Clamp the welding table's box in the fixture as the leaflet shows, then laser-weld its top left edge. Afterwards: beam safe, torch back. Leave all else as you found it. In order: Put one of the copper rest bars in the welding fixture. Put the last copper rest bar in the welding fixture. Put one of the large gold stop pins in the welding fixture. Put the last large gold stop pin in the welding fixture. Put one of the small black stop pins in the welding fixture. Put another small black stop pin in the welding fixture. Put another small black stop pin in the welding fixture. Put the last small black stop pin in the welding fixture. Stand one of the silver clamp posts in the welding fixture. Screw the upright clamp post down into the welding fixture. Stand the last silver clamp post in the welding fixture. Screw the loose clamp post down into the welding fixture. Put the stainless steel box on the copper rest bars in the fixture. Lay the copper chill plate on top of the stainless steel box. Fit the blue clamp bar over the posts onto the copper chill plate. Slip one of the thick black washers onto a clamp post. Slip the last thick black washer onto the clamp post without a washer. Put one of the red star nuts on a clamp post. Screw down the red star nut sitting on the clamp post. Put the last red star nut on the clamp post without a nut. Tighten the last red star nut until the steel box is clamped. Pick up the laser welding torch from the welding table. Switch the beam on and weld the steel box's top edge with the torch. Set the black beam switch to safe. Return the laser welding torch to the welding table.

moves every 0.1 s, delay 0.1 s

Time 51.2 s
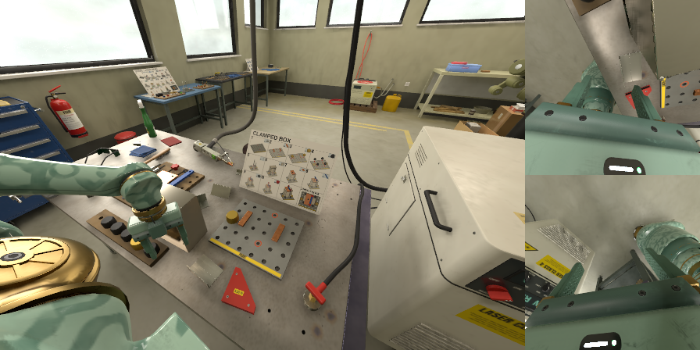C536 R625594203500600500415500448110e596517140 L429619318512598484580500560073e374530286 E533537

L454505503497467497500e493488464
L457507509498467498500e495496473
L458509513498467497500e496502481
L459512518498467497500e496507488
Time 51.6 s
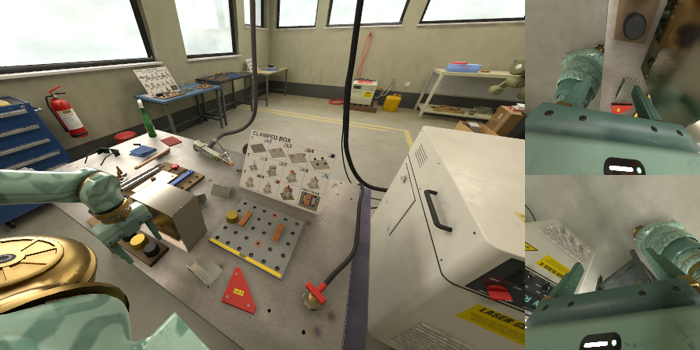C536 R624594203499600500415500448110e596516140 L410622321524597489542500591073e372527273 E533537

L460514523499467497500e496513494
L461516529500467496500e497516502
L463518533500467496500e498518508
L468517533500471497500e500517513
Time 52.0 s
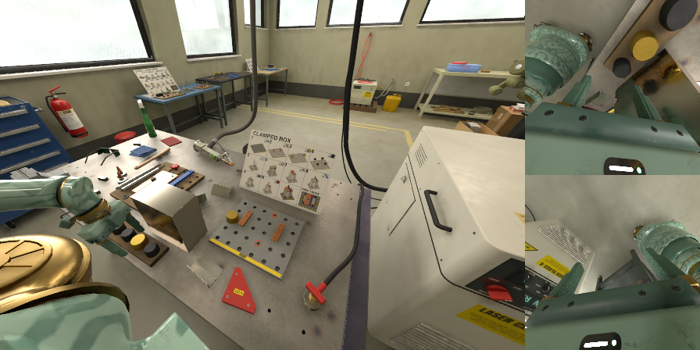C536 R625594203500600500415500448110e596517140 L394629332532595502494500600073e370534274 E533537

L475515530501476498500e501515514
L486509519501486499500e500511507
L495503508e500504503
L499500501e500501500
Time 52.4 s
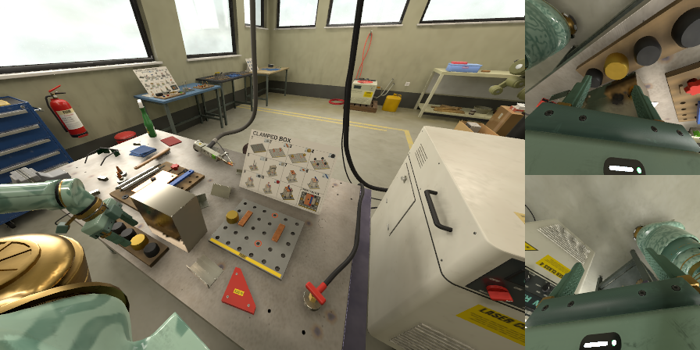C536 R625594203500600500415500448110e596517140 L387633341534594510471500596073e371539277 E533537

L500500500500500501500e500500499
Le500499500
hold
hold
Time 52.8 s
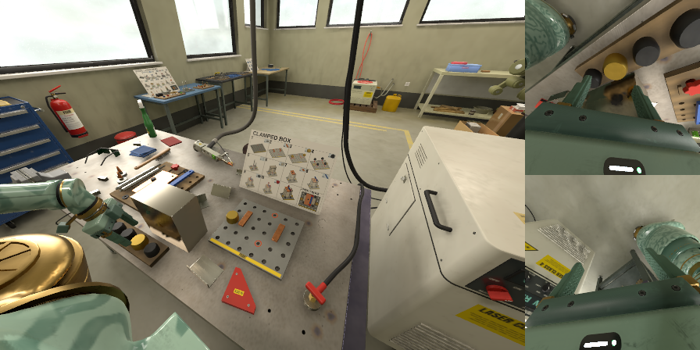C536 R625594203500600500415500448110e596517140 L387633341533594510471500596073e371538277 E533537

L501509500
L502518501
L502523502
L501522502
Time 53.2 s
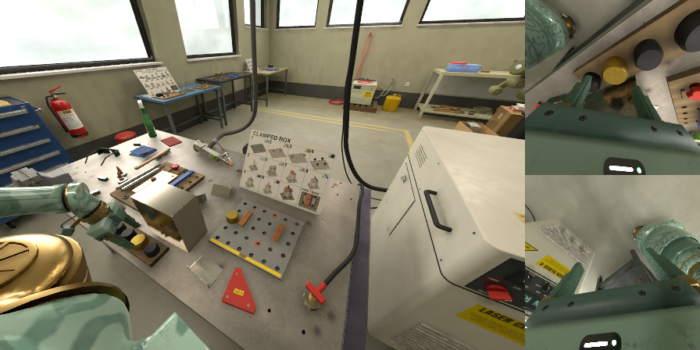C537 R625594203500600500415500448110e596517140 L387639341533594510471500596073e371541281 E533537

L500520500
L500517500
L500511500
hold
